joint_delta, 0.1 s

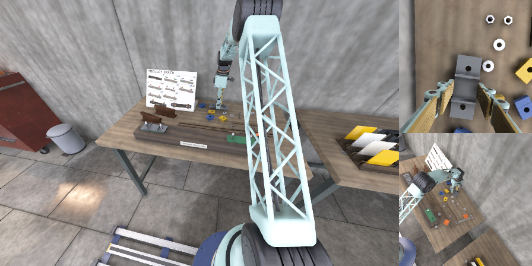R joints 19 48 73 0 59 -72, 925 -302 47, 1 0 -100, -80 60 -1, 57. Torso joints 10. Base. Head -20 42. Camera 59 182 597, 70 -25 -67, -34 -94 0

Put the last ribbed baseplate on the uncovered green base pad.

R504458566500482490490 B500500500
